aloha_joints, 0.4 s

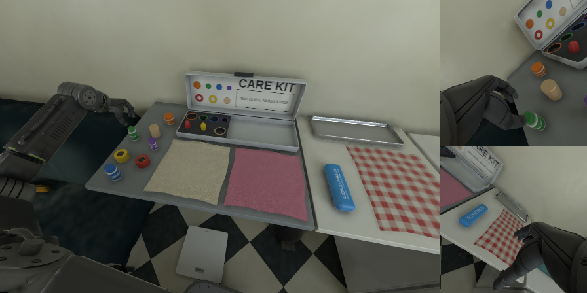R joints -65 69 92 127 88 -81 17, 350 -440 221, 0 0 -100, 100 0 0, 81, tips 13 -10 103, 18 89 104, 3 90 105, -11 90 102, -24 88 86. L joints 27 67 -10 84 63 -62 5, 554 522 103, 11 1 -99, -99 -10 -11, 34, tips 13 -15 105, 20 -62 105, 5 -62 105, -9 -33 56, -18 -33 50. Torso joints 690. Base. Head 16 46. Camera 129 22 511, 67 19 -72, 28 -96 0
[0.476, 1.168, -0.182, 1.475, 1.104, -1.086, 0.088, 0.42, 0.013, -0.015, 0.105, 0.020, -0.062, 0.105, 0.005, -0.062, 0.105, -0.009, -0.033, 0.056, -0.018, -0.033, 0.050, -1.131, 1.211, 1.610, 2.219, 1.538, -1.406, 0.293, 1.00, 0.013, -0.010, 0.103, 0.018, 0.089, 0.104, 0.003, 0.090, 0.105, -0.011, 0.090, 0.102, -0.024, 0.088, 0.086, 0.690, 0.000, 0.000, 0.000, 0.280, 0.802]

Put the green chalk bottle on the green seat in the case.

[0.462, 1.156, -0.194, 1.440, 1.115, -1.086, 0.062, 0.43, 0.013, -0.016, 0.105, 0.020, -0.063, 0.105, 0.006, -0.063, 0.105, -0.009, -0.034, 0.056, -0.018, -0.033, 0.050, -1.131, 1.211, 1.610, 2.219, 1.538, -1.406, 0.293, 1.00, 0.013, -0.010, 0.103, 0.018, 0.089, 0.104, 0.003, 0.090, 0.105, -0.011, 0.090, 0.102, -0.024, 0.088, 0.086, 0.690, 0.000, 0.000, 0.000, 0.277, 0.801]
